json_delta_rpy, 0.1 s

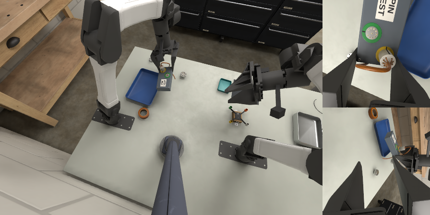R 186 -145 215, -5 84 -55, 11 55 83, 54. L 313 111 126, -16 -25 -95, -9 97 -24, 60. Camera -101 16 623, 41 11 -91, 27 -96 0

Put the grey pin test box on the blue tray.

{"left": {"position": {"x": 7.1, "y": 14.9, "z": -3.5}, "rotation": {"roll": 2.6, "pitch": -1.9, "yaw": -1.9}, "grip": 0.66}}
